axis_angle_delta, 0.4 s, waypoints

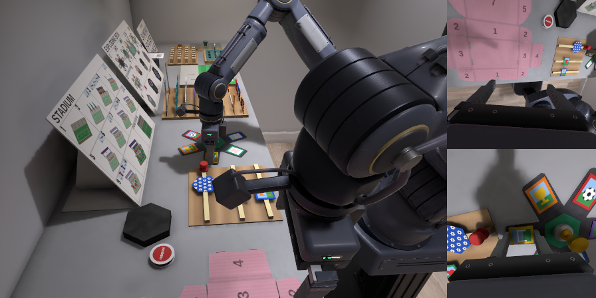R 470 -162 15, 0 0 -100, -10 -99 0, 49. L 384 372 254, 0 -26 -97, 0 -97 26, 110. Base. Camera 491 612 567, -6 -82 -57, -100 7 1

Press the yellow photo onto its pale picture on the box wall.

right position: 0.0 0.0 -0.1; rotation: 0.27 -0.90 -0.33 0.1; gripper: 6.4
left position: 0.0 0.0 0.0
base: 0.0 0.0 0.0
